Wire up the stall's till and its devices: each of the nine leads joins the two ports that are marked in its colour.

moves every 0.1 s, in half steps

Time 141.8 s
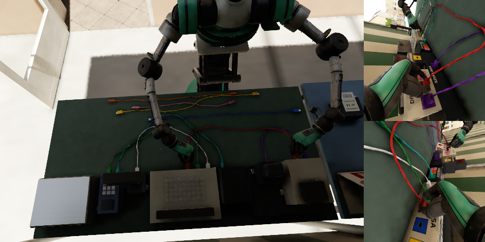C569 R504763298508577437600493504006t515533624i515562626m507545563r490543556l478541551e457720406 L628742305502580440599505509006t514468624i516439626m506455563r490457556l478458551e666694415

hold
hold
hold
R503500498501496502500 L500502497500502500500
R503502495500492503500 L498504494501506502500
R504502492 L497504492
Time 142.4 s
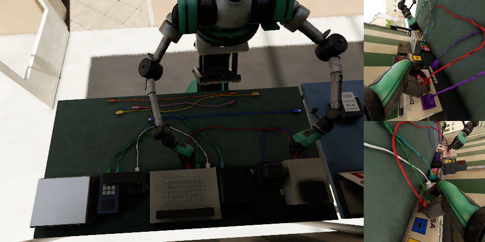C569 R504763298509577437600494507006t515533624i515562626m507545563r490543556l478541551e458720405 L627743305500580440600505507006t514468624i516439626m506455563r490457556l478458551e665694414

R503504495 L497502492502502499500
R503502495 L499502496
R501500494 L499502496
R499498493t500509498m500500499l500501500 L501500494
R498498491t499511497i502488496 L501498492
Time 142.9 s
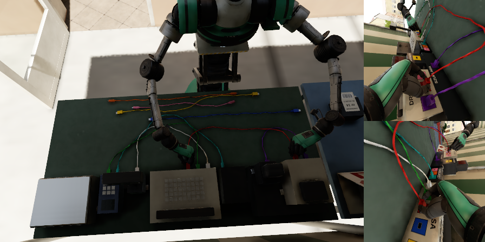C569 R504763297509577437600494507006t516533624i515562626m507545563r490543556l478542551e460720403 L627743304500580440600505506006t515468624i516439626m506455563r490457556l478458551e663695413

R499500488t499513496i502486495 L503498490t501489497
R499500488t499516495i502485495 L504500489t501487496i502513496
Rt500518494i503483494 Lt501485495i502515495
Rt499519493i503481493 Lt501483495i502517494
Rt500520493i504480493 Lt501481494i503519493
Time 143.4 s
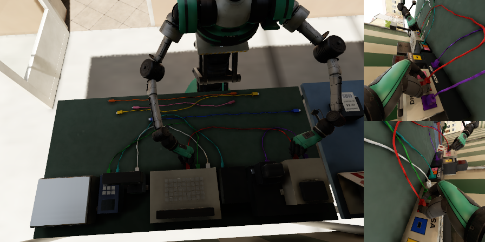C569 R504763296509577437600494507005t516533624i515561625m507545562r490543556l478542551e460719403 L627743303500580441600505506005t516467624i515439626m506455563r490457556l478458551e663695412

Lt501480493i504521492
R500500490500500500500t500523491i504477490 Lt502476491i505524490
R499500486507500499500t500529488i503471487 L505500486506500501500t502470487i505530486
R498498481513498500500t500530487i503470486 L506498482511500501500
R497496477517498502500t501530487 L509498475516502500500t502470486i506530485
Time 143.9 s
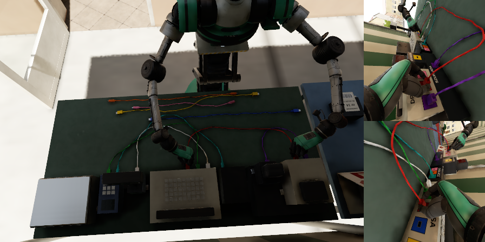C569 R504763295510581442599494508004t517534624i517561626m507545562r490543556l478542551e462718400 L627742303499583445600505506004t516466624i516439626m506455563r490457556l478458551e661694410

R496496475514498502500 L509500475513502500500
R498506481494500499500 L507508479494500499500
R499516486473500498500 L506518485473498498500e525514529
R500522490462502497500 L505522491460498498500t502472488i505532485e536522546
R500518487465502497500 L505520491463498498500
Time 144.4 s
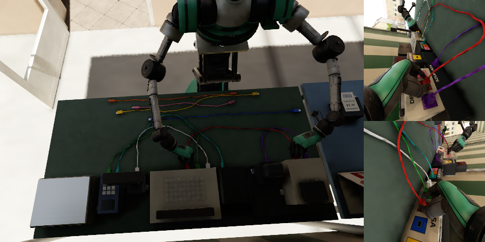C569 R504764295511573432599494510004t517534624i517561626m507545562r490543556l478542551e462720402 L628743302499575434600505504004t517466624i516438626m506455563r490457556l478458551e662696412

R500506484490502500500 L506508485490498500500
R498496481514502502500 L507498479516498500500
R498492478518502501500 L507494479518498501500
L506498482510498500500
R499500483
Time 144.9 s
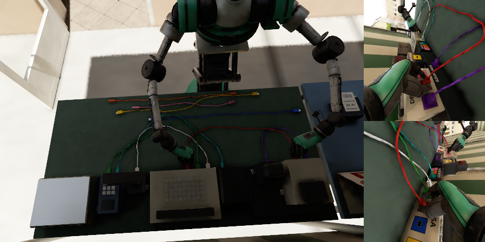C569 R504764295511576436599494509004t517534624i517561626m507545562r490543556l478542551e462719401 L627743302498579439600505504004t518466624i516438626m506455563r490457556l478458551e662695411

hold
hold
R498500481506500501500 L506502482503498500500
R500496480514500502500 L508500478510498500500
R500494477521502501500 L509498475516498500500
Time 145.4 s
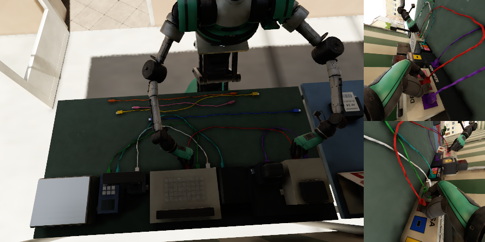C569 R504763295511580441599494510004t517534624i517561626m507545562r490543556l478542551e464718399 L628742302498582443600505504004t518466624i516438626m506455563r490457556l478458551e660695409

R500496477524502502500 L509498475518498501500
R502500480508502501500 L508504478504496499500
R502508486484502500500 L508512484482496499500
R501514492466502499500 L507518489465498497500
R501518492460500498500e473534544 L507520489460498498500
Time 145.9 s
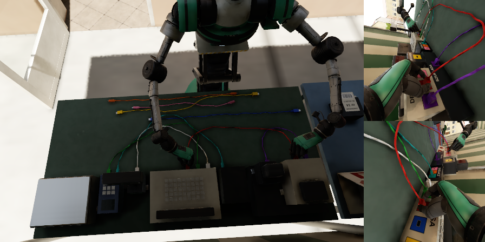C569 R504763294510576436599494509004t517534624i517561626m507545562r490543556l478542551e464718399 L628743301499577436600504503004t518466624i516438626m506455563r490457556l478458551e661696410

R500512487479500499500 L507512487479498499500
R499500486508502501500 L508502484507498502500
R499496483521502501500t502529487i505469485 L507498479521498501500
R499498483
hold
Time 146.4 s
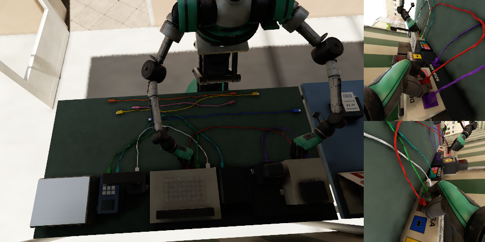C569 R504763294510578439599494509004t517534624i516561626m507545562r490543556l478542551e463718399 L628743301498579438600505504004t517465623i516438626m506455563r490457556l478458551e661696410

L507504487
L507504487
R499502483504502499500 L508504484503498500500
R500500480510502500500 L508502481510498500500e484486480
R500502480503502500500 L508504481503498500500
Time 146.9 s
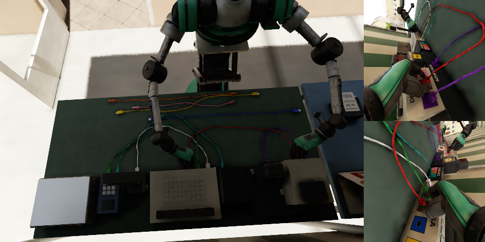C569 R504763294510581442599494509004t518534624i516561626m507545562r490543556l478542551e464717398 L628743301498581442600505504004t518465624i516438626m506455563r490457556l478458551e660695409

R501508482484500500500 L508508481484498500500
R499508483
R500506480497502500500 L508506481496498498500
R501504482507502499500 L508504481507498499500
R500502487 L507502487
